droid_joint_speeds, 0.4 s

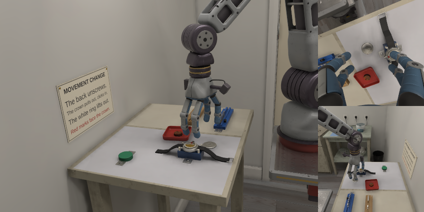R joints -41 5 128 0 48 -32, 603 248 70, 0 0 -100, 31 95 0, 91, tips 19 -55 146, 18 53 147, -18 53 147, -18 -52 146. Torso joints 296. Camera 388 1004 417, 39 -86 -33, -92 -39 -9

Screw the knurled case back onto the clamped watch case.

[-0.02, -0.02, 0.04, 0.00, -0.01, -1.34, 0.49, 0.000, 0.025, 0.000, 0.000, -0.034, 0.000, 0.000, -0.036, 0.000, 0.000, 0.035, 0.000, 0.000]
